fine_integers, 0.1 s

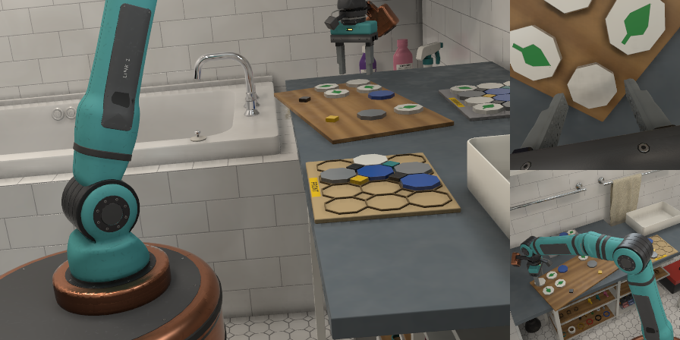R 757 176 51, 0 0 -100, -65 76 0, 65. Camera 16 -1504 415, 24 92 -32, 95 -29 -9
75696,17587,5092,-10881,29440,-36,6494

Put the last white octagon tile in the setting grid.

75952,17603,4448,-10883,29443,-39,6494
